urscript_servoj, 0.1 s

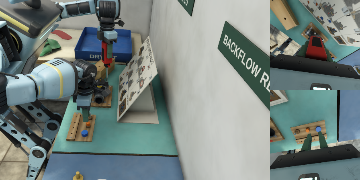R joints 131 69 -106 125 90 -83 51, 413 -319 91, 0 0 -100, 7 -100 0, 24. L joints 131 11 -82 94 -79 99 -62, 455 -11 232, 0 1 -100, 56 -83 0, 42. Torso joints 367. Base. Camera 581 -1047 703, 2 84 -54, 100 3 8
servoj([2.2842, 1.2101, -1.8556, 2.1844, 1.5644, -1.4412, 0.8965]) # right
rq_move(199) # right
servoj([2.2876, 0.1923, -1.4386, 1.6374, -1.3707, 1.7296, -1.0780]) # left
rq_move(158) # left
set_torso([0.367])
set_base([0.000, 0.000, 0.0000])

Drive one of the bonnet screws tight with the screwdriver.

servoj([2.2852, 1.2110, -1.8552, 2.1856, 1.5647, -1.4419, 0.8969]) # right
servoj([2.2951, 0.1894, -1.4340, 1.6308, -1.3633, 1.7352, -1.0615]) # left
rq_move(181) # left
set_base([0.000, 0.000, 0.0002])
